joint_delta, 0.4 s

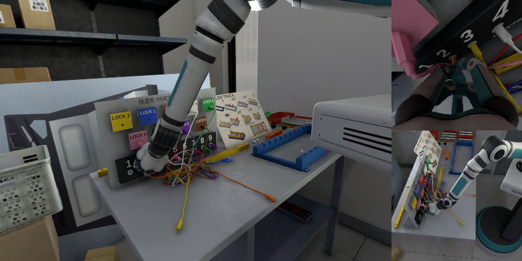R joints -52 63 86 60 -23 142, 586 527 61, 67 29 -68, -62 -27 -73, 25, tips 0 16 123, 8 -3 145, -15 -21 75, 13 -14 98, -10 -3 146. Torso joints 765. Base. Camera -130 504 386, 94 -23 -27, -26 -96 -7

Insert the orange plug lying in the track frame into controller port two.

R500502499501502500507t500512479i510496499m502503515r499498496l491494500 B500500500
